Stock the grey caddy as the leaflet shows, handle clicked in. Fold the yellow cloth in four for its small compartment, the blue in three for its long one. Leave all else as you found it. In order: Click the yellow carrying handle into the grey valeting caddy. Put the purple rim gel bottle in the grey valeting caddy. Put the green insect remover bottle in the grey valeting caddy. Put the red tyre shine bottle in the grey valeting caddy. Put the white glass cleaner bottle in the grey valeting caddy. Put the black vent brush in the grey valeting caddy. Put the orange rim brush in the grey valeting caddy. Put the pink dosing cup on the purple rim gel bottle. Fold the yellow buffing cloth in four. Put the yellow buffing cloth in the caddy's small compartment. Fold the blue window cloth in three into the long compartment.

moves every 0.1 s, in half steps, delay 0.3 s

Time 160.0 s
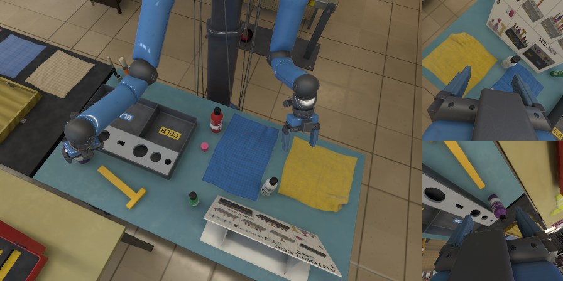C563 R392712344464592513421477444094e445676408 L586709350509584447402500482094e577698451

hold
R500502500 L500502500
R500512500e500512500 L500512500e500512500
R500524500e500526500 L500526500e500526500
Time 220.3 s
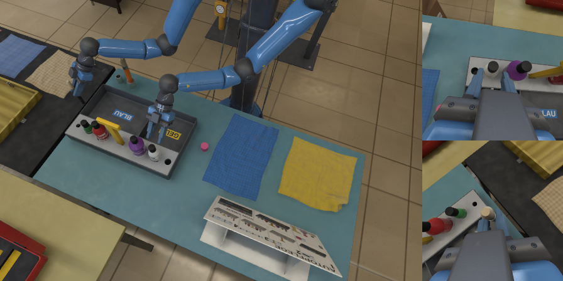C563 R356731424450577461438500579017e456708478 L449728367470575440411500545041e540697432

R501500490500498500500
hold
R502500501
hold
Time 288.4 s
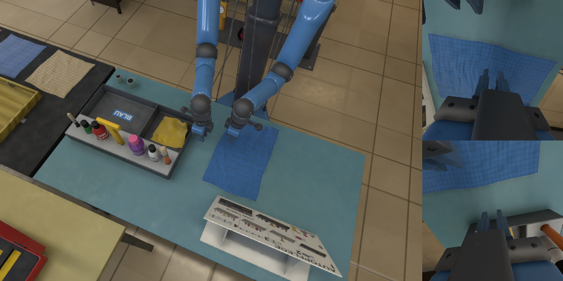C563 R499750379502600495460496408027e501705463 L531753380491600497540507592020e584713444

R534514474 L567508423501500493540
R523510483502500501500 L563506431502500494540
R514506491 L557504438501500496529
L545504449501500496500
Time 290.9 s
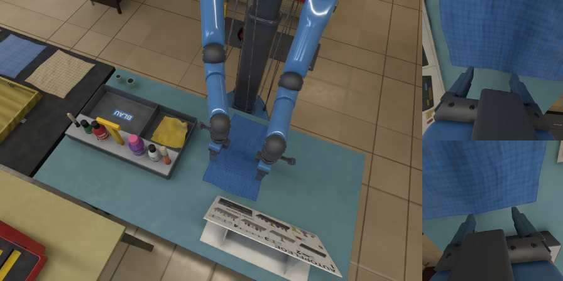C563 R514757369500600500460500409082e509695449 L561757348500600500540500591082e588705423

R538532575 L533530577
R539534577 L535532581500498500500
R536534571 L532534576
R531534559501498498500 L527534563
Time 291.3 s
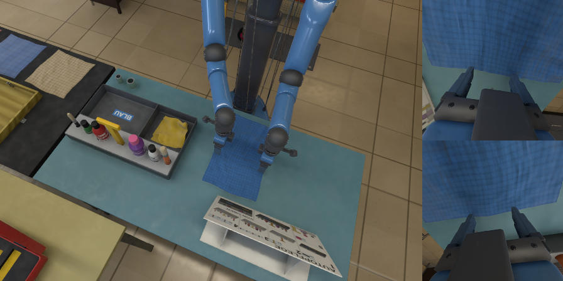C563 R521763383499600500460500409082e511704462 L567763362500600500540500591082e593712437

R518532534 L517532539
R507530514 L507530514
R503518503500500500500 L500520500
R500506500500500500460 L500506500500500500460
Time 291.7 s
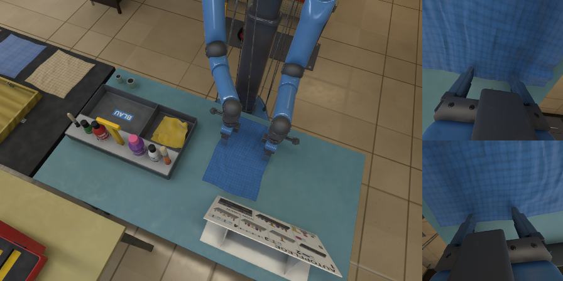C563 R527770395500600500460500408082e512711473 L573770376500600500540500592082e598717451

R498500499500500500490 L500500500500500500490
R500500500498500499490 L500500500502500501490
R500500500498500499490 L500500500502500501490
R500500500500500497490 L500500500500500503490
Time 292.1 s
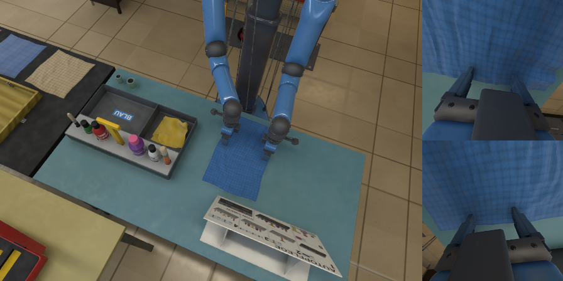C563 R527773396500600500460500408077e512711474 L573772376500600500540500592082e598717452

R498500499500500497490 L500500500500500503490
R498500499498500499490 L500500500502500501490
R500500500498500499490 L500500500502500501490
R500500500498500499490 L500500500502500501490
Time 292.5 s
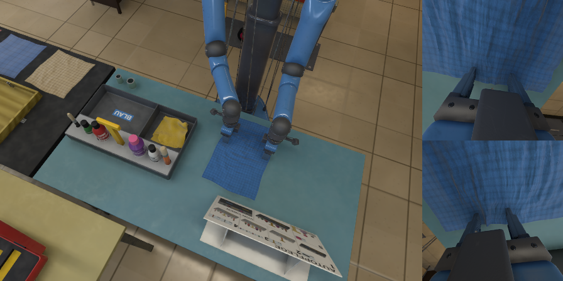C563 R527773396502600500460500408052e511711474 L573772376498600500540500592063e598717452

R500500500498500499490 L500500500502500501490
R500500500501500498490 L500500500500500503490
R500500500501500498490 L500500500500500503490
R500500500498500499490 L500500500502500501490
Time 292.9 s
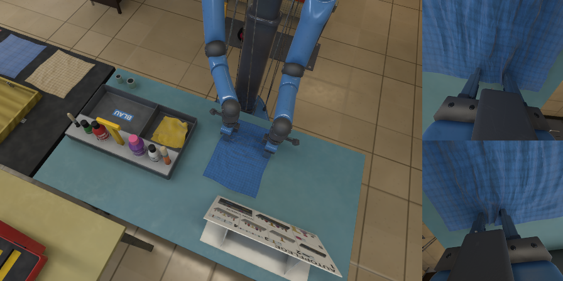C563 R527772395503600498460500408032e511711475 L573772376497600502540500592043e598717451

R499500502498500499490 L500500500502500501490
R499500502500500497491 L500500500500500500490
R500500500500500497494 L500500500500500500490
R500502500498500499495 L500500500500500503490
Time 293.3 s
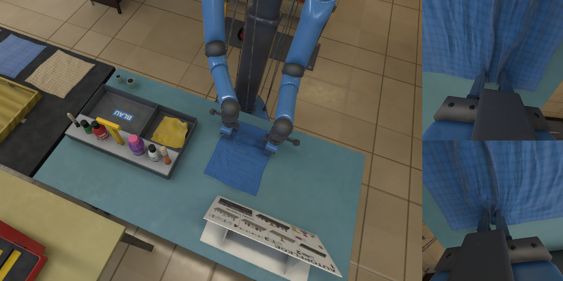C563 R527772395504600498460500408013e511711475 L573772376496600502540500592023e598717451

L500500500500500503493
L500500500502500501494
R502502501501500498500
hold
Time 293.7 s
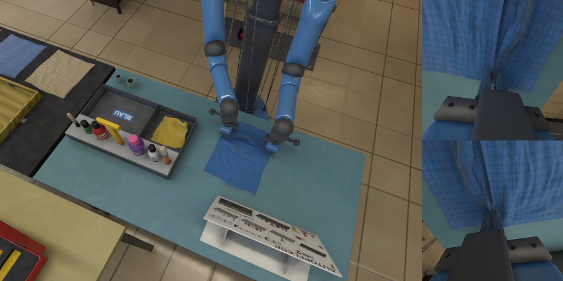C563 R527772395505600498461500408005e511712475 L573772376495600502540500592006e598717451

hold
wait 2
R494482500496500502500 L497482500496500502500
R490460502490500505500 L492460501490498505500
R486436501485498505500 L486436504486498507500
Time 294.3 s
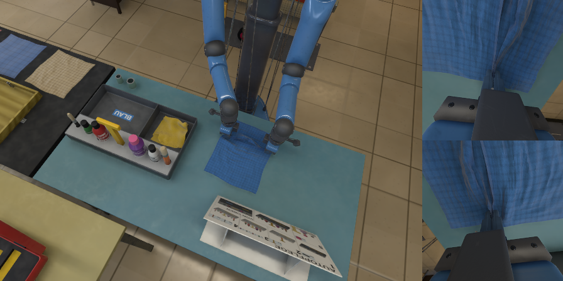C563 R527772396506600498461500408005e510712475 L573772376494600503540500592005e598717451

R482418503482498508500 L483418507482498508500
R476408503481498510490 L478408507479498508500
R472408505479498508500 L472408508479498508500
R459410504479498508500 L462410507479498508500
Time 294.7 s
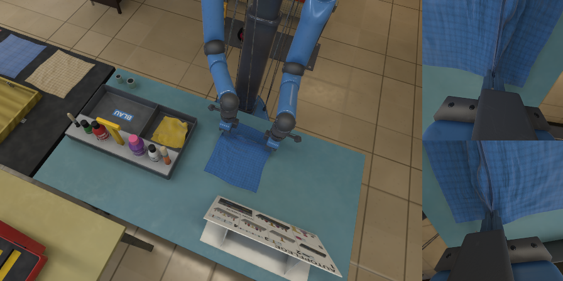C563 R526764396503600491461493408004e510713479 L572764376491600496539507592005e599718454

R445416502481496510500 L448418511481496507500
R429426505482494508500 L432428514481494507500
R417438507483494507500 L420436515483494507500
R408444507483494507500 L413444517483494507500
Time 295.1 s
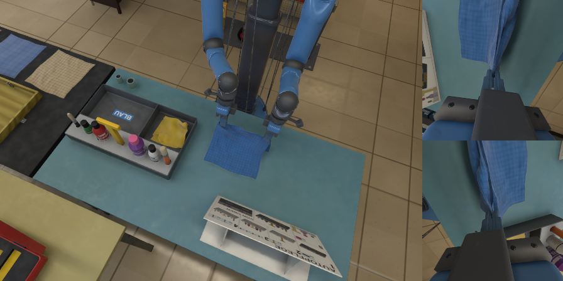C563 R519744397497597475464476410004e508715485 L565744378485597480536524590005e600718458

R406450508483494507500 L409448519485494505500
R406450508485494505500 L409450519486494507500
R406450508485494505500 L409450519485494505500
R406450508485494505500 L409450519485494505500
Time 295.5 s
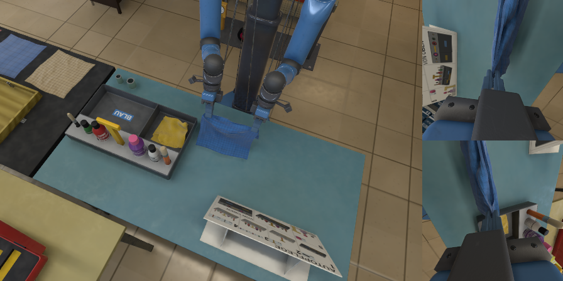C563 R498727398493592461470461413004e503716489 L546728382482592464530540587005e594718457

R406450508483496507500 L409450519485494505500
R407450509483496507500 L409450519485496505500
R407450509485494505500 L409450519485496505500
R406450508485494505500 L411450520485494505500
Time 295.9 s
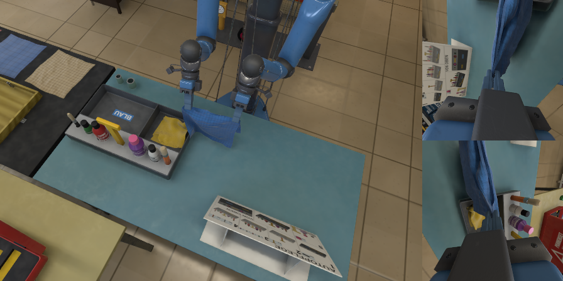C563 R477716400492586450476450417004e498716489 L525716386480586453524551583005e583715453

R406450508483494504500 L411450520483494504500
R410452509485494502500 L412452519483494504500
R417454507486496504500 L419454517486494504500
R435464504489496504500 L437464514489496504500
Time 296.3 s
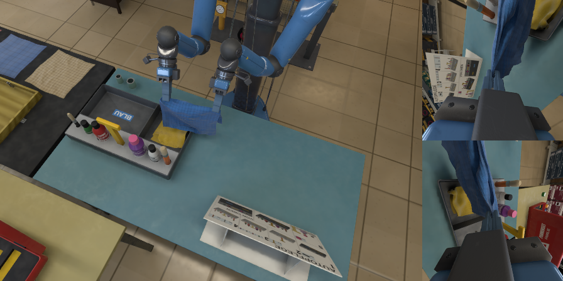C563 R456705402492579439482439423004e489714486 L505705390480579442518561577005e569710452

R456476504492498503500 L458476508492498503500
R479486503 L480488504
R497494500499500502500
hold
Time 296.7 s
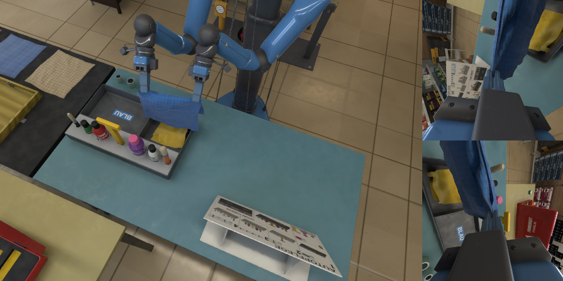C563 R441697403493573432485432428004e481712484 L490697393481573434514568572005e559705453

R503500500
L500500500
hold
hold
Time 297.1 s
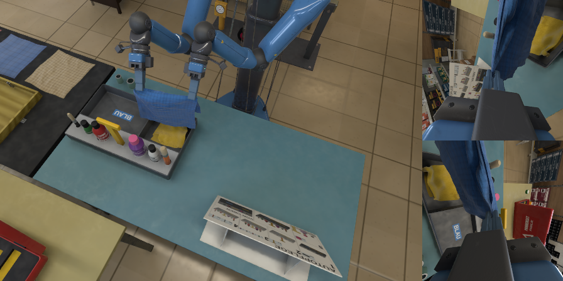C563 R438695403492572431486431429004e480711484 L487695394480572433513569571005e557704453

hold
B499497498
B496491493
B493483487
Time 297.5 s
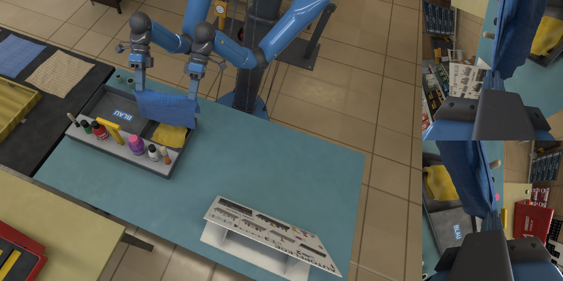C563 R438696403492572431486431429004e480711484 L487695394480572433514569571005e557704453

B490475482
B487468477
B485464474
B484462472
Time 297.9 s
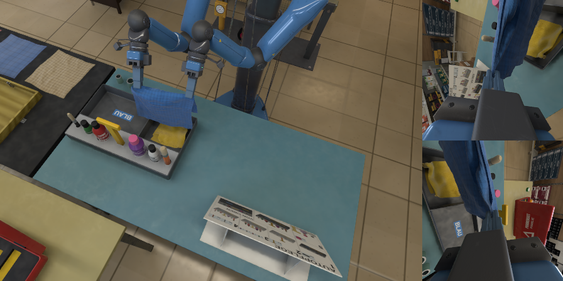C563 R432695410490572432485431429004e474711492 L481696399478572434515569571005e550704459

L502498501 B483461471
B484462472
B485466474
B488471477
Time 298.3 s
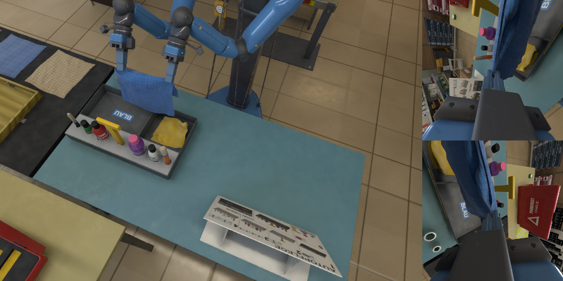C563 R414696431486572432479431431004e463711508 L462696417474572436521569569005e537704469

B490477482
B494484488
B497493494
hold
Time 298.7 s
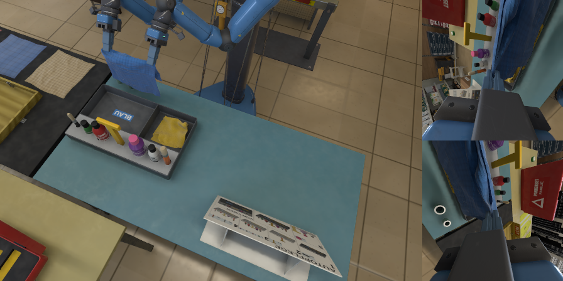C563 R395696459480572433473431433004e450711531 L441695440468572438527570567005e520704486

hold
hold
hold
hold
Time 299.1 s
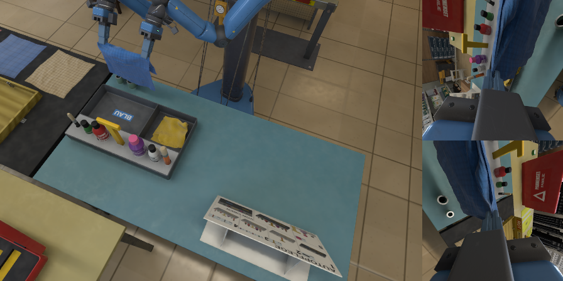C563 R392696463479572434472431434004e449711534 L438695444467572439528569566005e519704488

hold
hold
hold
hold
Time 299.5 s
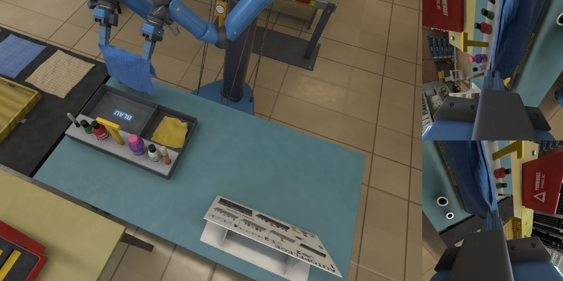C563 R392696463479572434472431433004e449711534 L438695443467572439528569566005e519704487

hold
hold
hold
hold
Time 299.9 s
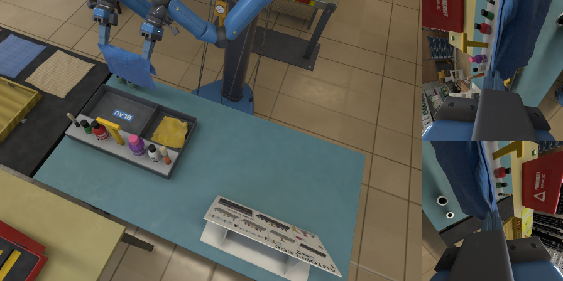C563 R392695463478572434472431433004e449711534 L438695443467572439528569567005e519704488

hold
hold
hold
hold
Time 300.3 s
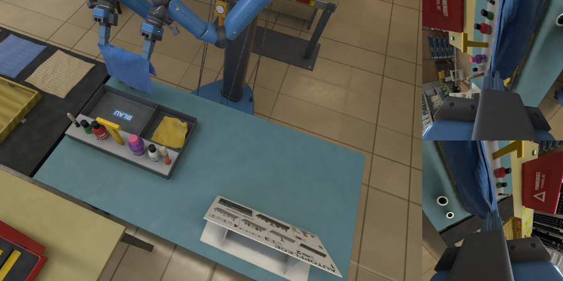C563 R392696463479572434472431433004e449711534 L438695444467572439528569566005e519704488

hold
hold
hold
hold
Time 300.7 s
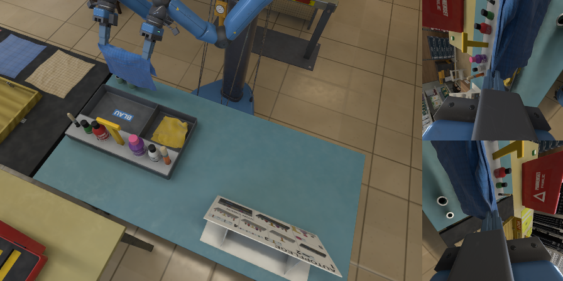C563 R392696463478572434472431433004e449711534 L438695443467572439528569567005e519704488

hold
hold
hold
hold
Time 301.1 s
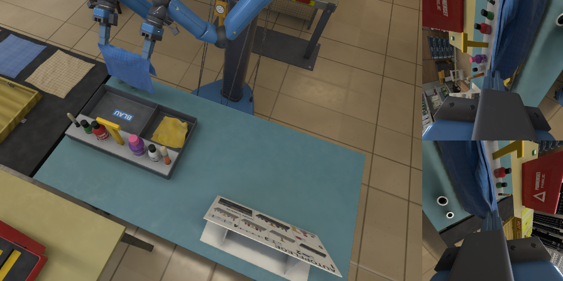C563 R392696463478572434472431433004e449711534 L438695443467572439528569566005e519704488

hold
hold
hold
hold
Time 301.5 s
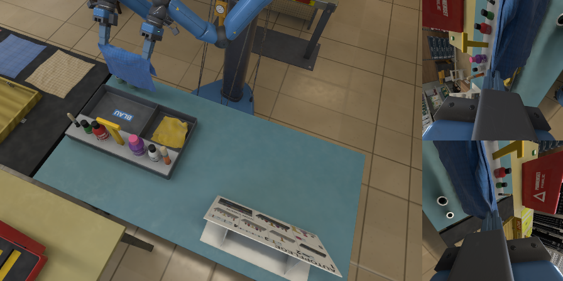C563 R392696463478572434472431433004e449711534 L438695443467572439528569566005e519704488

hold
hold
hold
hold
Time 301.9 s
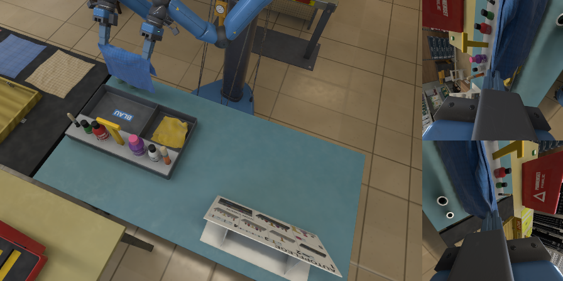C563 R392696463478572434472431433004e449711534 L438695443467572439528569566005e519704488

hold
hold
hold
R493494489503500499500 L493494489503500499500
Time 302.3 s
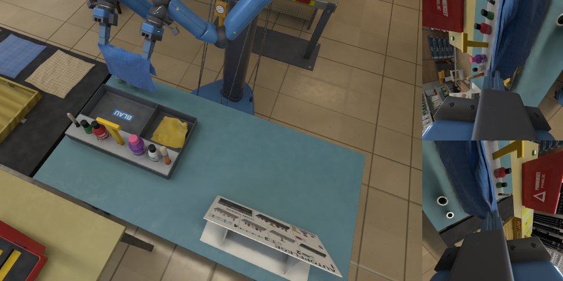C563 R392696463478572434472431433004e449711534 L438695443467572439528569566005e519704488

R483488477505500498500 L483488477505500498500
R476486466507500495500 L476486466506500497500
R470488460510500494500 L473488459510500494500
R469490457512500495500 L469490457512500495500
R470496455512500495500 L469496457512500495500
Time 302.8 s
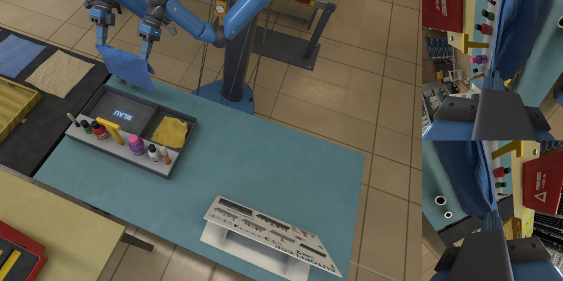C563 R389693458480575437471434431004e444708529 L435694439468574441529567569005e514701484

R469500457513500494500 L471500458515500494500
R471502458513500494500 L473502459515500494500
R476502466512500495500 L477504464512500495500
R481502473508500498500 L481504473509500496500
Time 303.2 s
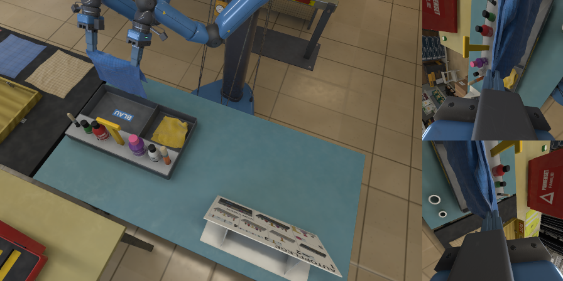C563 R382693448484581444469442425004e436700519 L428693429472581449531558575005e506693477

R490502485505500498500 L490500485505500498500
hold
hold
hold
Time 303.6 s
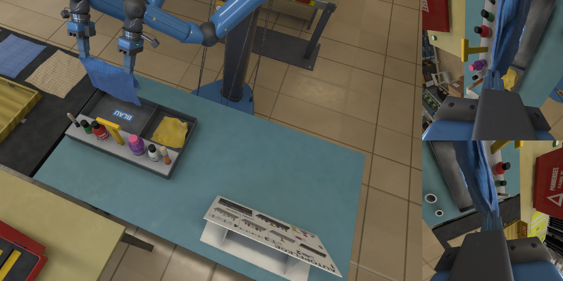C563 R378694442487585450467448421004e432694513 L424694423475586455533551579005e503688472

hold
hold
hold
L500500500
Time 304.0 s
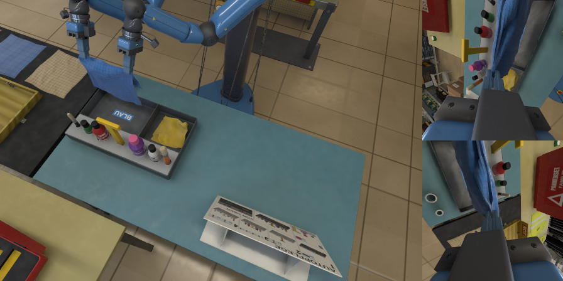C563 R378693442487586450467449421004e432694513 L424693423474586455533551579005e502687471

hold
hold
hold
R501518503505500498500 L501518503504500498500
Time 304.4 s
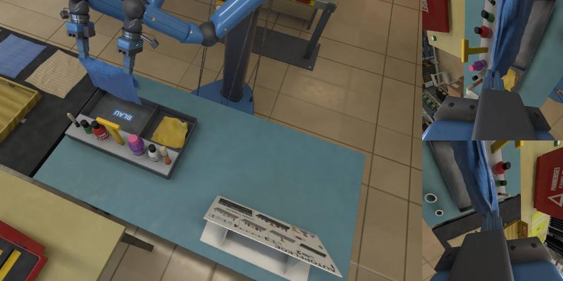C563 R378694442487586450467449421004e432694513 L424694423474586455533551579005e502687471

R501540503509500496500 L501540503509500496500
R502562504515500494500 L502562504516500493500
R502576505518500492500 L504578505520500493500
R499580497517500494500 L501582498517500494500
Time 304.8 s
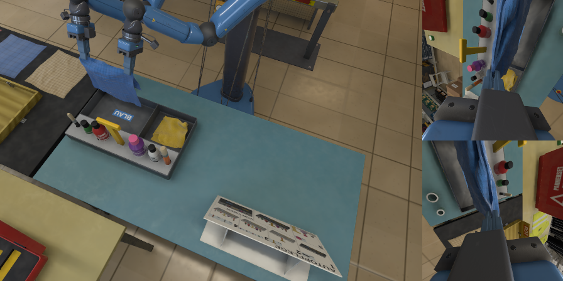C563 R378696443487587453467451419004e432694513 L424696424475587457533549580005e503687471

R496578486512500495500 L495578488511500497500
R489570471502500501500 L488568473500500500500
R482560458493500505500 L482560458494500503500
R481556452488502505500 L479556451491500504500
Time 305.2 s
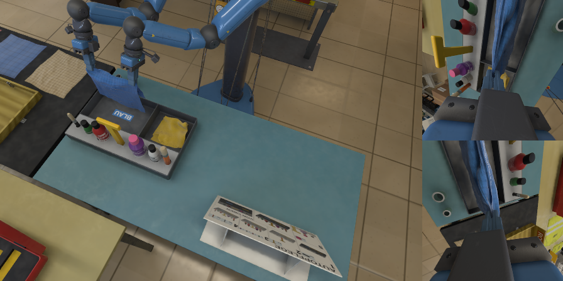C563 R378713442492593463465463414004e434695513 L424713423480593468535537586005e505689470

R479554451488502505500 L480556450488500505500
R478554449488500505500 L480556450488500505500
R478554449488500505500 L478556449488502505500
R480556450488500505500 L478554449487502506500
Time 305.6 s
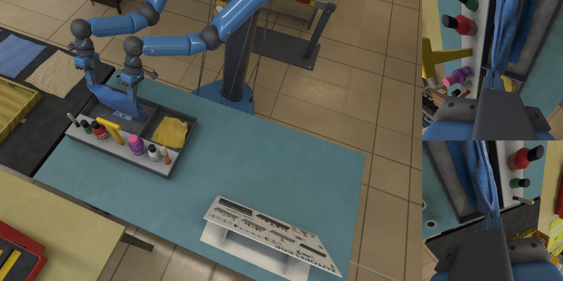C563 R373729432490590458465458416004e435695511 L420729413478590463534543584005e505688466

R482556455490500506500 L482554455490500506500
R493558484496500502500 L493556484496500502500
R506558515503500499500 L505558516505500498500
R515556538509502496500 L516556541509500496500
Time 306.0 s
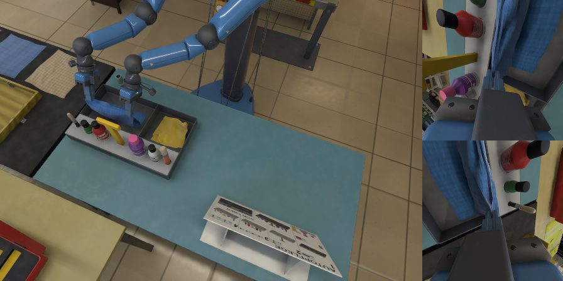C563 R369742421487587452467450420004e432690507 L415742402475586456533550580005e502682462

R521550553515502494500 L522550551512500495500
R523548557515500494500 L524552555515500494500
R522550554515500494500 L522550551515500494500
R521550549512500495500 L521548549512500495500
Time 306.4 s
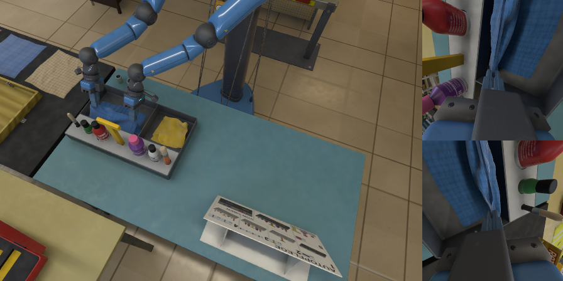C563 R372755428489590457465456417004e434693509 L418755409477590462534544583005e502683464

R518544542509500496500 L518544545509500496500
R515534534 L514534536
R511524525503500499500 L511524525503500499500
R506512515 L506512513
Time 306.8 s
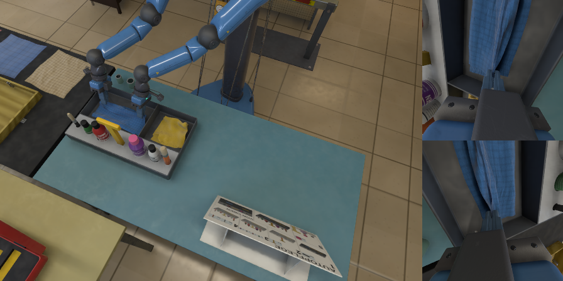C563 R376766439493594465464465413004e437698514 L422766420481593470535535587005e504687467

L502502505
hold
hold
R500502500500500500516 L500500500500500500515
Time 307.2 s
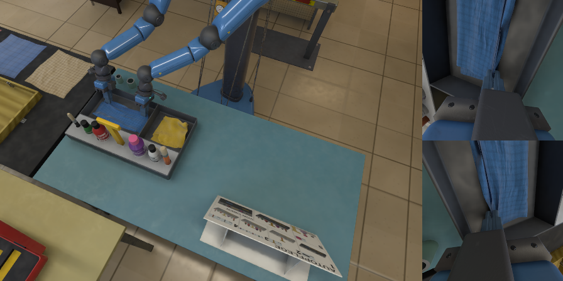C563 R378769442493594466464466413004e439700517 L424769423481594471535534587005e506689469

hold
hold
hold
hold
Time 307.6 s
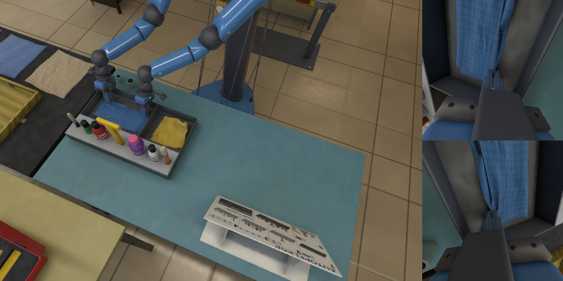C563 R378769442493594466464466413004e439700517 L424769423481594471535534587005e506690469

hold
R500494500 L500496500
R501478503 L502480501
R502460504 L502460504
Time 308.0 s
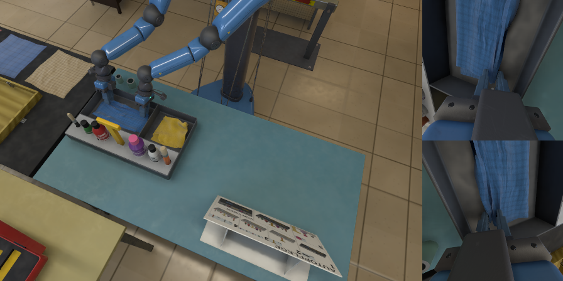C563 R378770442493594466464466413020e439700517 L424770423481594471536534587020e506690469

R502434504 L502434504
R505412507 L503412506
R508402518 L506402517
R513404530 L513404530
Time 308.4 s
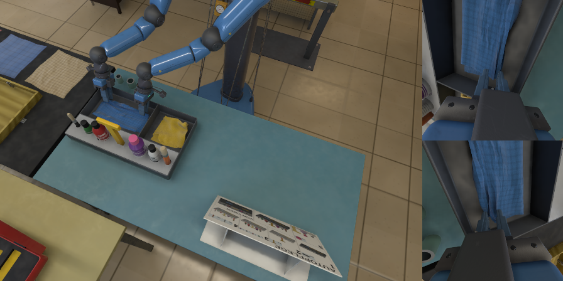C563 R378761443493594466464466413020e440702518 L424761424481594471535534587020e509693470

R518410545497500501500 L518410545
R523416557496500502500 L523418557
R524422559498500503500 L526422560
R523428557498498503500 L525426558
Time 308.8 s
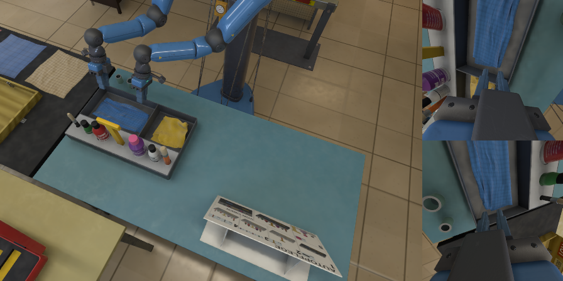C563 R380742448492594466464465413020e442703520 L426742429480594471535534587020e512696473

R519444543 L518444545
R512464527500500500500 L511464529
R505482512500500500500 L504482514
hold
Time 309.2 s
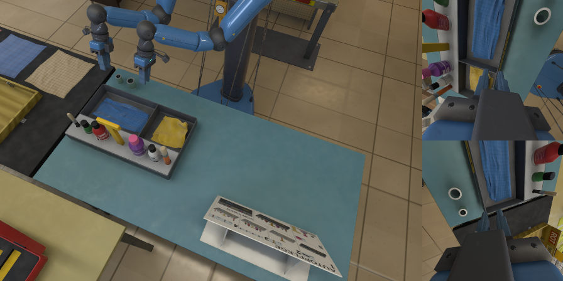C563 R385725460489592463466462414020e445708527 L432725441480594471536534587020e514700478

R500500500
hold
hold
hold
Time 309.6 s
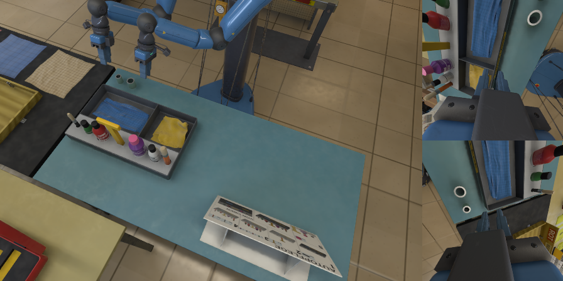C563 R386722463489592463466462414020e446708528 L432722444481594471535534587020e514700480

hold
hold
hold
hold
